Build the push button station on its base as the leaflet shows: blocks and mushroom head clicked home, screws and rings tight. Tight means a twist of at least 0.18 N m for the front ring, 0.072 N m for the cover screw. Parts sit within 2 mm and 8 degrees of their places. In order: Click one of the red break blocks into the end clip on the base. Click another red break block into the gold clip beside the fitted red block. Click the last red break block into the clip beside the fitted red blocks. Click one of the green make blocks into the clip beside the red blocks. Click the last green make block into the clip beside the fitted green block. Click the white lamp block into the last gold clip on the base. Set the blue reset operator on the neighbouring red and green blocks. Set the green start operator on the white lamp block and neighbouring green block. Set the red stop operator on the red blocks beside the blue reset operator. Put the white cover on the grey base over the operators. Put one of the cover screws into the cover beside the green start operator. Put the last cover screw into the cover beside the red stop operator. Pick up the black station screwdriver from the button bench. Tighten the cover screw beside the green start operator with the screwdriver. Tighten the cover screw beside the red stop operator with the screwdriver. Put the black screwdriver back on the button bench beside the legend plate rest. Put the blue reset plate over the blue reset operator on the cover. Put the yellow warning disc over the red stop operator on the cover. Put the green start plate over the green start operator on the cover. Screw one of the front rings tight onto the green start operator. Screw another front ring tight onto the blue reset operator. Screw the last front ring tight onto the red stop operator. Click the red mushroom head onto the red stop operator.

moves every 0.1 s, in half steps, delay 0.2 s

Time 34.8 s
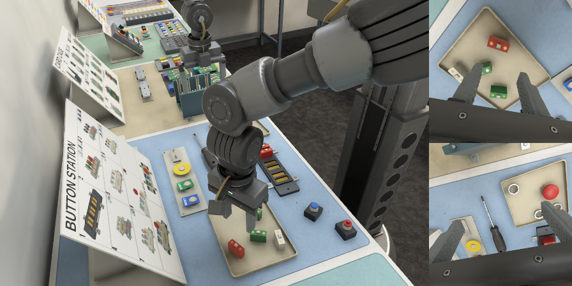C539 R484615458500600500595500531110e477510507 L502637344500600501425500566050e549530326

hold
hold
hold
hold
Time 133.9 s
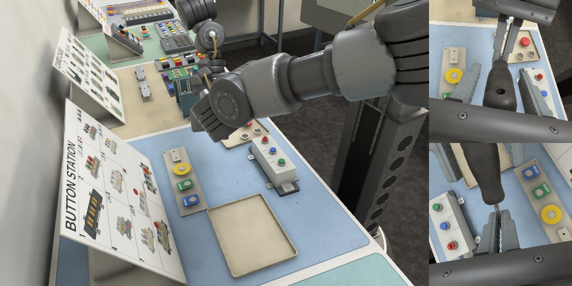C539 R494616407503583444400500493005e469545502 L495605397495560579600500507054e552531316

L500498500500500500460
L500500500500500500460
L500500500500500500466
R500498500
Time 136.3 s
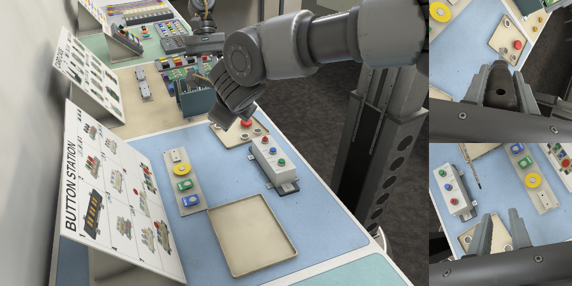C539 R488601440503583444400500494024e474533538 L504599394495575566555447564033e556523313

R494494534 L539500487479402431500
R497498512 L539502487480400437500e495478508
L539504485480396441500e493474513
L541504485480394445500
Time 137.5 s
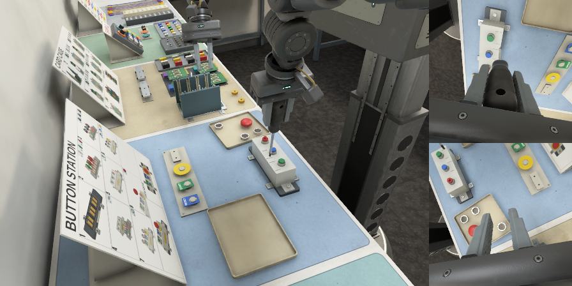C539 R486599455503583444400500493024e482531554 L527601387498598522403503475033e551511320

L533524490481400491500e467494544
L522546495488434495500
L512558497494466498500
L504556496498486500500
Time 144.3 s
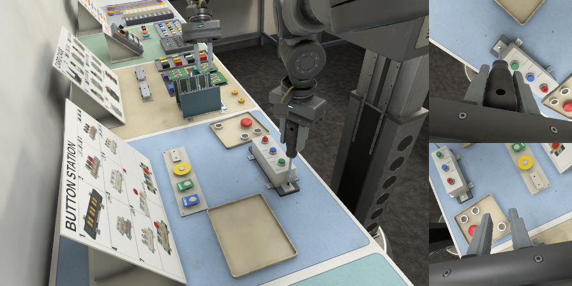C539 R486599455503583444400500493024e482531554 L537616384500600500423500564033e540519330

L502500500500388500500
L502504500500426500500
L502508500500478500500
L500506500500542500500
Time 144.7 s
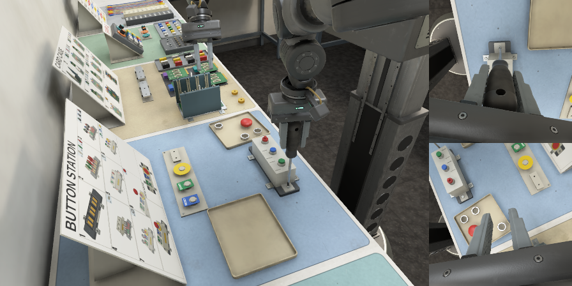C539 R486599455503583445400500493024e482531554 L537616383500600500401500486033e541519330

L498504500500590502500e498500502
L498504500500616502500
L498504502500622500500
L498504502500624500500e498504500
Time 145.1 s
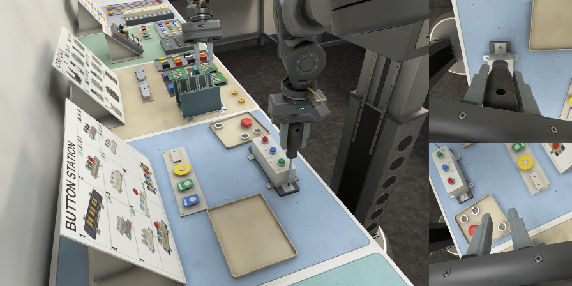C539 R486599455503583444400500493024e482531554 L537617383500600500400500504033e540519330

L498502502500624500500
L500502502502622502500e500498502
L500502502502622502500
L500502502502622502500
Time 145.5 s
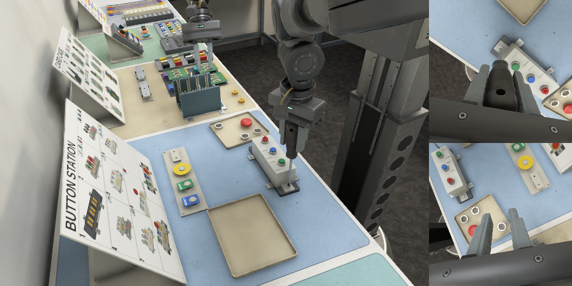C539 R486599455503583445400500493024e482531554 L537617384501600500438501578033e540520331

L500502502500622500500
L500502502500622500500e498502502
L502502502502620500500
L502502500502622500500
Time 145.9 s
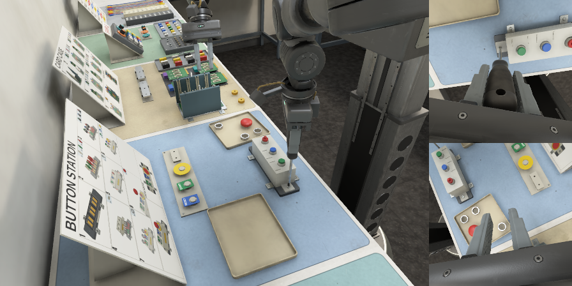C539 R486599455503583444400500493024e482531554 L537617384500600500508500600033e540520331

L504502500502622500500e502504498
L504502500502620500500
L502502500500622500500
L502502500500622500500e500498498
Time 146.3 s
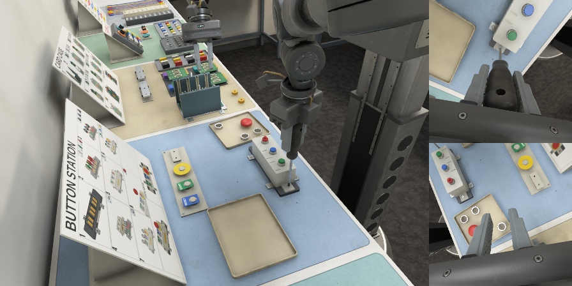C539 R486599455503583444400500493024e482531554 L537617384500600500586500550033e540520331

L502502498500622500500
L502502498500620500500
L502502498500622500500
L500502498500622500500e502504496
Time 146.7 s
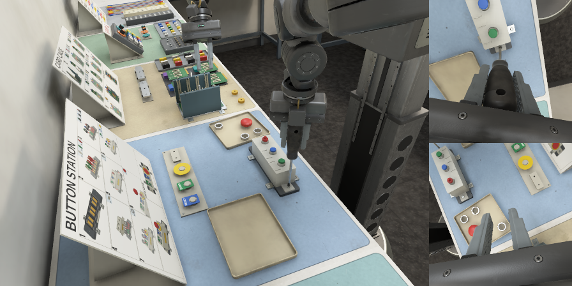C539 R486599455503583444400500493024e482531554 L538617384500600500595500468033e540520330

L500502498500614500500
L500502498500574500500
L500502498500530500500
hold
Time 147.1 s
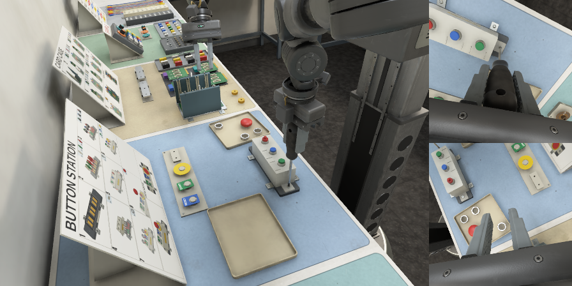C539 R486599455503583445400500493024e482531554 L538617384500600500539500408033e540520330

hold
L500498500500494500500
L500496500500484500500e498490506
L500494500500446500500
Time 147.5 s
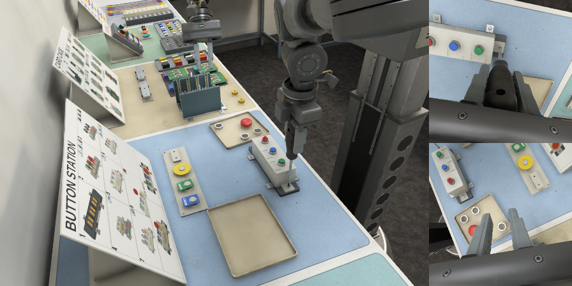C539 R486599455503583444400500493024e482531554 L538617384500600500526500403033e541521329

L500496502500406500500
L502498502500384500500
L500500502500380500500e497494508
L500500502500380500500
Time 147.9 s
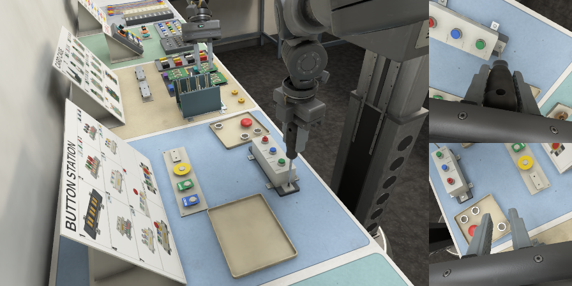C539 R486599455503583444400500493024e482531554 L538617384500600500558500419033e541520330

L498500502500380500500
L498500502500380500500
L498498500500380500500
L500498500500378500500e500496500
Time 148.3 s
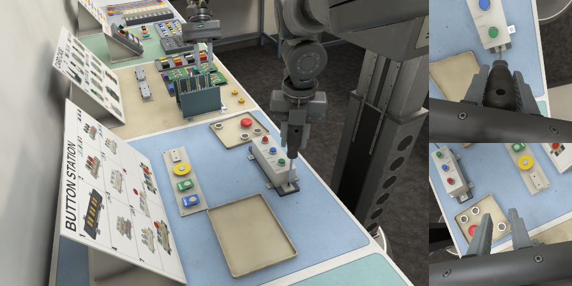C539 R486599455503583444400500493024e482531554 L538617384500600500600500490033e540519331

L500500500500380500500
L498500500500380500500
L498500500500380500500e498496504
L498500498500380500500
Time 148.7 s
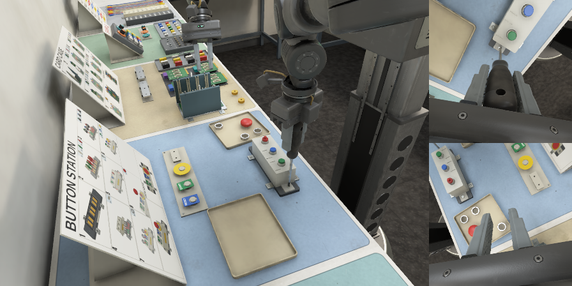C539 R486599455503583445400500493024e482531554 L537617384500600500573500568033e540519331

L500498498500380500500
L500498498500378500500
L500500498500380500500e500498502
L500500498500380500500
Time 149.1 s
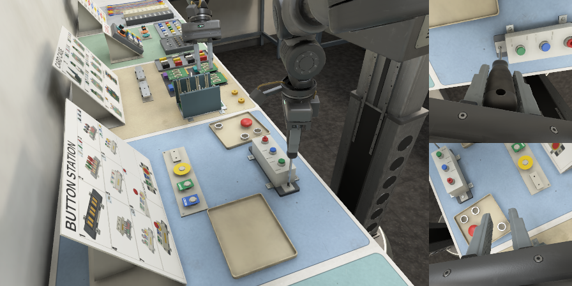C539 R486599455503583444400500493024e482531554 L537617384500600500498500600033e540519330

L500500498500380500500
L500500498500380500500e500496502
L500500498500382500500
L500498498500380500500
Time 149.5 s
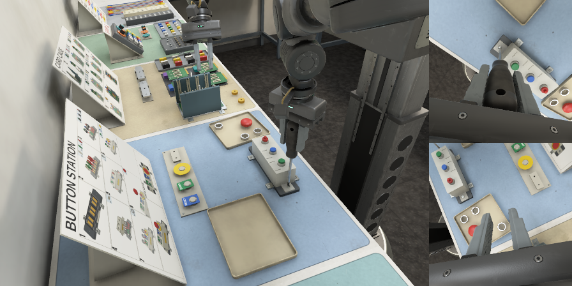C539 R486599455503583444400500493024e482531554 L537617384500600500423500564033e540519330

L502500500500386500500
L502504500500428500500
L502508500500478500500
L498506500500542502500e500504498
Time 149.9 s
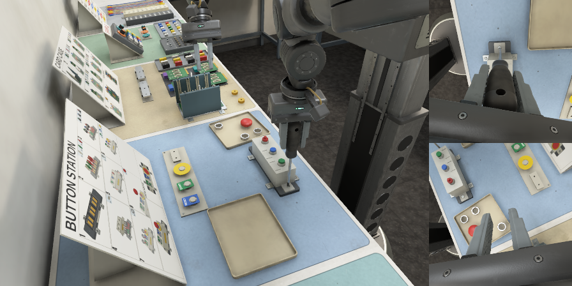C539 R486599455503583444400500493024e482531554 L537617383500600500401500486033e540519330

L498506500500592502500
L498506500500616500500e498500500
L498506500500622500500
L498506500500624500500
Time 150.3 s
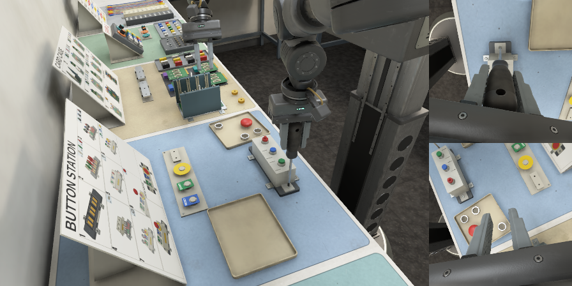C539 R486599455503583444400500493024e482531554 L537617383500600500400500504033e540519330

L498506502500624502500e498506500
L500504502502624502500
L500504502502622502500e500502502
L500504502502622500500
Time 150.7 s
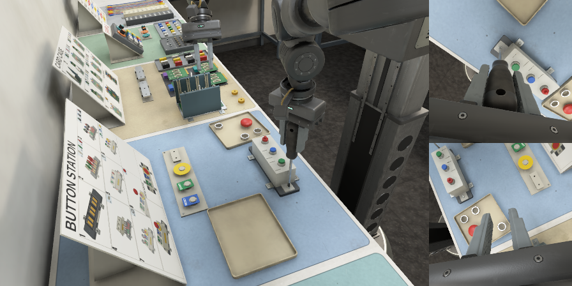C539 R486599455503583444400500493024e482531554 L537617384501600499438501578033e540519331

L500504502500622500500
L502504502500622500500
L502504502502624500500e500502500
L502504500502624500500
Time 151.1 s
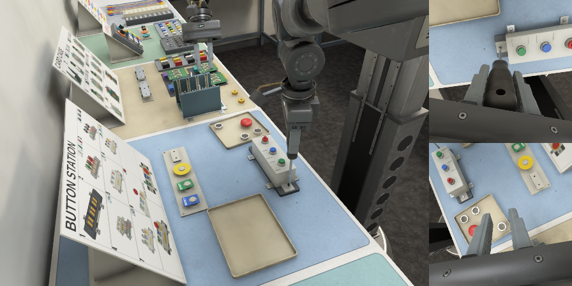C539 R486599455503583444400500493024e482531554 L537617384500600500507500600033e540519331

L502504500502624500500
L502504500500624500500
L502504500500622500500e500504498
L502504498500622500500
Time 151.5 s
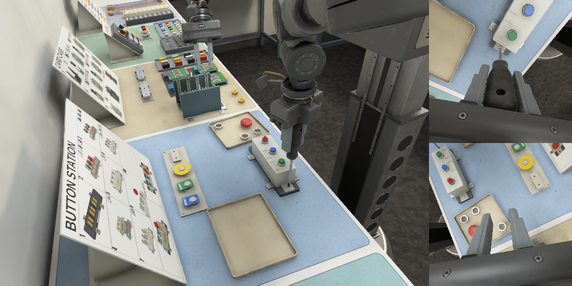C539 R486599455503583444400500493024e482531554 L537617384500600500586500551033e540520331

L502504498500622500500e500500500
L502504498500624500500
L502504498500624500500
L502504496500624500500e502504496
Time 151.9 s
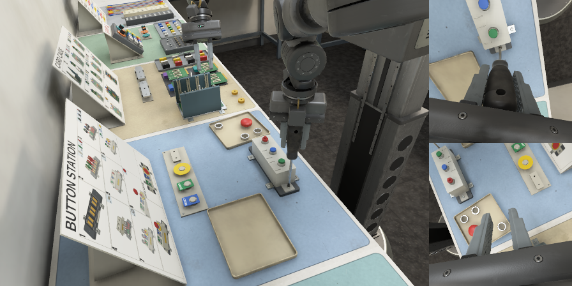C539 R486599455503583444400500493024e482531554 L538617384500600500598500479033e540520331

L500504496500616500500
L500504498500576500500
hold
hold
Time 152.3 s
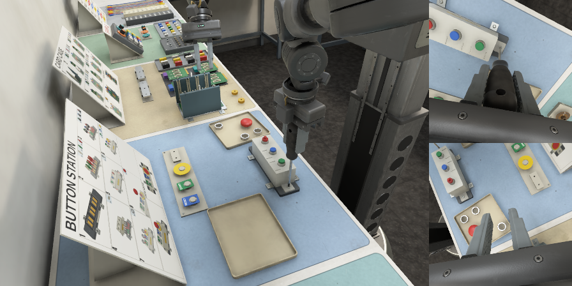C539 R486599455503583444400500494024e482531554 L538617384500600500539500408033e540520330

L500504498500502500500
hold
hold
L500500500500496500500
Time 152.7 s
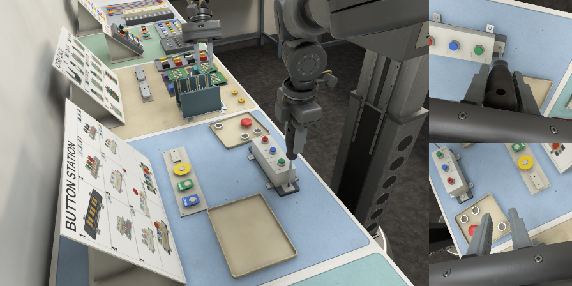C539 R486599455503583444400500493024e482531554 L538617384500600500527500404033e540520330

L500496500500484500500
L500494500500446500500
L500496500500408500500e500492504
L502498502500386500500
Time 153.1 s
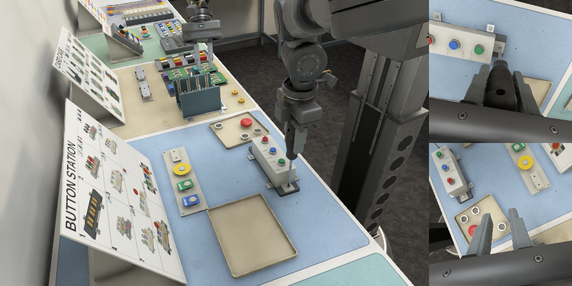C539 R486599455503583445400500493024e482531554 L538617384500600500531500405033e540520330

L502500502500380500500
L500498502500380500500e498498504
L498500502500380500500
L498500502500380500500
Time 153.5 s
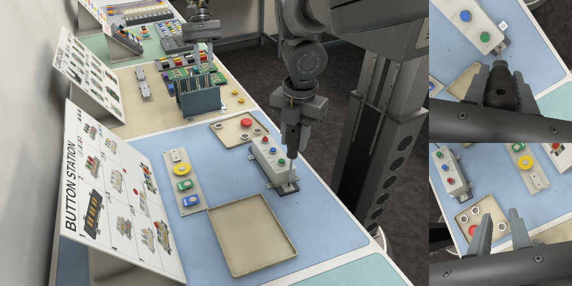C539 R486599455503583444400500493024e482531554 L538617384500600500586500450033e540519330

L498500502500380500500e498498502
L498498500500380500500
L498498500500380500500
L500500500500380500500e498494504
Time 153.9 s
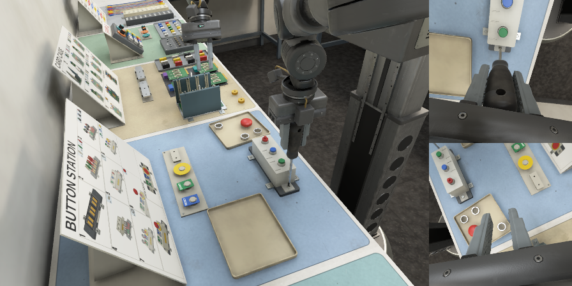C539 R486599455503583445400500493024e482531554 L537617384500600500595500532033e540519331

L500500498500382500500
L498500498500380500500
L498500500500380500500
L498500498500378500500e500498502
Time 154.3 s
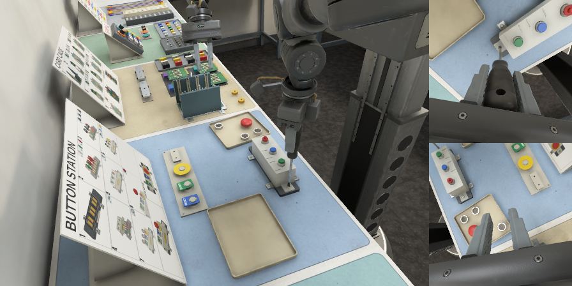C539 R486599455503583444400500493024e482531554 L537617384500600500539500592033e540518331

L500500498500378500500
L500498498500378500500
L500498498500382500500
L500500498500380500500e500496502
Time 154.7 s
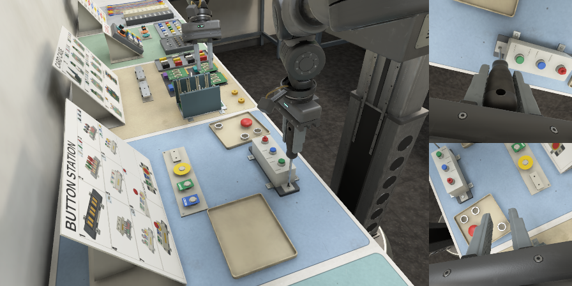C539 R486599455503583445400500493024e482531554 L537617384500600500456500590033e540518331

L502500498500380500500
L502500498500380500500
L502500500500388500500
L502504500500426500500
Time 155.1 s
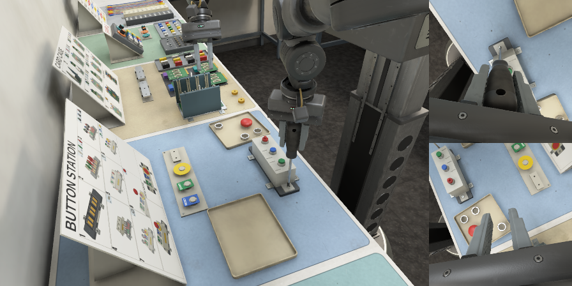C539 R486599455503583445400500493024e482531554 L537617383500600500404500527033e540518330

L500508500500478500500e498504500
L498506500500542500500e498498500
L498504500500590502500
L498504500500616502500
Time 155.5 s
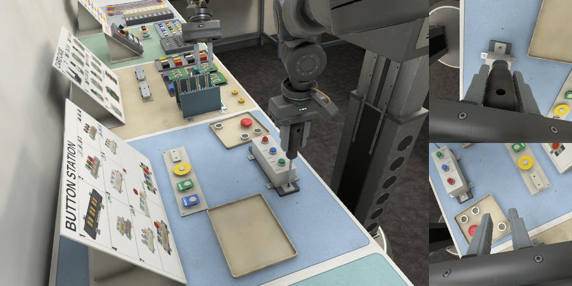C539 R486599455503583444400500493024e482531554 L537617383500600500403500475033e540519330

L498504502500622502500
L498504502500624500500e496498504
L498504502500624500500
L498504502502624500500
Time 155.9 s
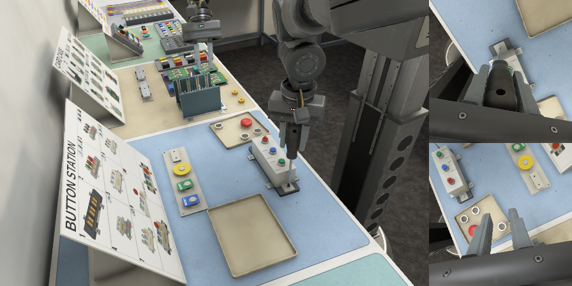C539 R486599455503583444400500493024e482531554 L537617383500600500411500545033e540519330

L500504502502624502500
L502504502502622502500e500506502
L502504502502624502500
L500504502500624500500
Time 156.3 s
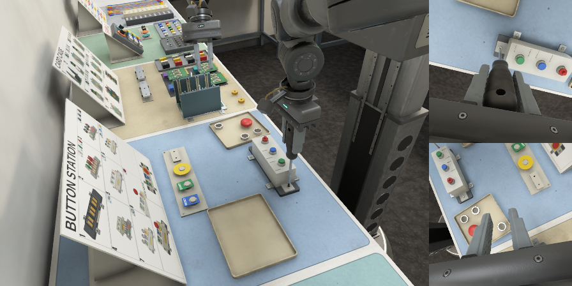C539 R486599455503583444400500493024e482531554 L537617384501600500475501597033e540519331

L500504502500624500500e498502502
L502504502500624500500
L502504500502624500500
L502504500502624500500e502504496
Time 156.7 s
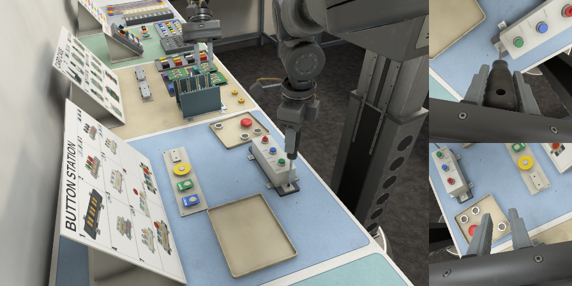C539 R486599455503583444400500493024e482531554 L537617384500600499557500582033e539519331

L502504498502624500500
L504504498500624500500
L502504500500624500500e500504498
L502504498500622500500
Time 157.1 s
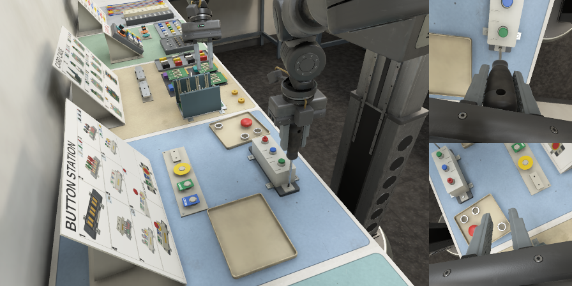C539 R486598455503583444400500493024e482531554 L537617384500600500598500521033e540519331

L502504498500624500500
L502504498500622500500e500504500
L500504498500616500500
L500504498500576500500
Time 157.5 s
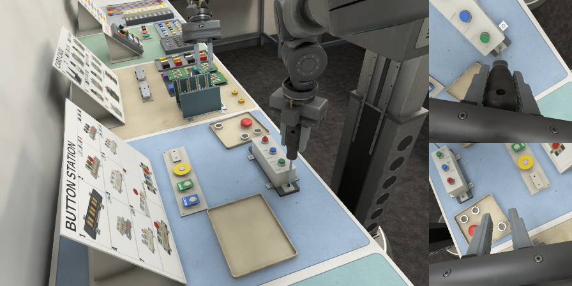C539 R486599455503583444400500493024e482531554 L538617384500600500573500432033e540520330

L500504498500534500500
hold
hold
L500500500500496500500
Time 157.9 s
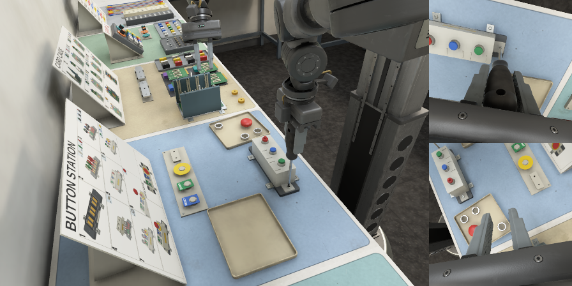C539 R486599455503583444400500493024e482531554 L538617384500600500527500404033e540520330

L500496500500484500500
L500494500500446500500e500490502
L502496500500408500500
L502498502500386500500
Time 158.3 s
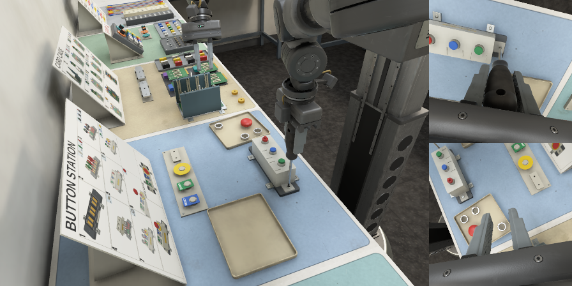C539 R486599455503583445400500493024e482531554 L538617384500600500531500405033e540520330

L500500502500380500500e498498504
L498500502500380500500
L498500502500380500500
L498498502500380500500e498496504
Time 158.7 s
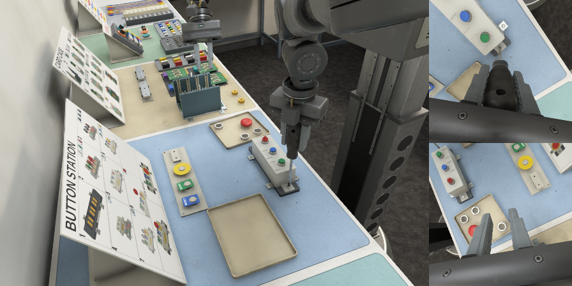C539 R486599455503583444400500493024e482531554 L538617384500600500586500450033e540519330

L500498502500378500500
L500500500500380500500
L498500500500380500500
L498500500500380500500e498494504
